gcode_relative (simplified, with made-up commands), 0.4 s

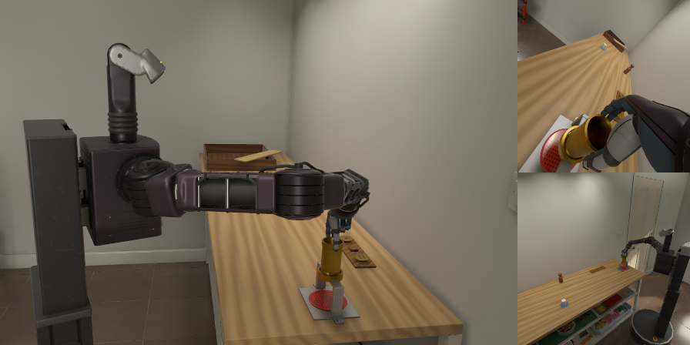R 533 -193 182, 0 -1 -100, 49 87 -1, 63, tips 12 2 105, 20 77 105, 5 77 105, -8 34 55, -18 33 50. Base. Camera -157 -1006 627, 48 84 -25, 87 -48 4

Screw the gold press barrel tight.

G91 G1 X0.4 Y0.4 Z-0.1 A0.4 B0.0 C28.3 S62.8
